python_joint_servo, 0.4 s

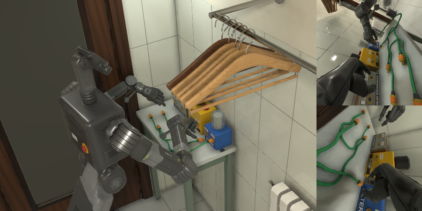R joints 38 16 -61 93 7 -61 -5, 518 -7 868, 50 -31 -81, 52 85 -1, 19, tips 15 23 124, 15 71 125, 6 44 74, -10 40 66, -22 39 60. L joints 22 36 -6 76 94 -68 -104, 531 299 907, 55 -24 -80, -7 94 -33, 19, tips 15 -23 124, 15 -70 125, 6 -44 75, -10 -40 66, -22 -39 60. Torso joints 372. Base. Camera -485 -1259 2163, 45 70 -56, 80 -59 -10
right.servo_j([0.661, 0.285, -1.067, 1.631, 0.127, -1.064, -0.080])
right.gripper.move(0.019)
right.move_thumb(0.015, 0.023, 0.124)
right.move_index(0.015, 0.071, 0.125)
right.move_middle(0.006, 0.044, 0.074)
right.move_ring(-0.010, 0.040, 0.066)
right.move_little(-0.022, 0.039, 0.060)
left.servo_j([0.388, 0.634, -0.102, 1.328, 1.639, -1.195, -1.807])
left.gripper.move(0.019)
left.move_thumb(0.015, -0.023, 0.124)
left.move_index(0.015, -0.070, 0.125)
left.move_middle(0.006, -0.044, 0.075)
left.move_ring(-0.010, -0.040, 0.066)
left.move_little(-0.022, -0.039, 0.060)
torso.move(0.372)
base.move(0.000, 0.000, 0.000)

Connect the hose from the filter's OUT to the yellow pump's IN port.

right.servo_j([0.707, 0.331, -1.058, 1.604, 0.285, -0.986, -0.181])
right.move_index(0.015, 0.070, 0.125)
right.move_ring(-0.010, 0.040, 0.065)
right.move_little(-0.021, 0.039, 0.060)
left.move_thumb(0.015, -0.023, 0.125)
left.move_index(0.015, -0.071, 0.125)
left.move_ring(-0.010, -0.040, 0.065)
left.move_little(-0.021, -0.039, 0.060)
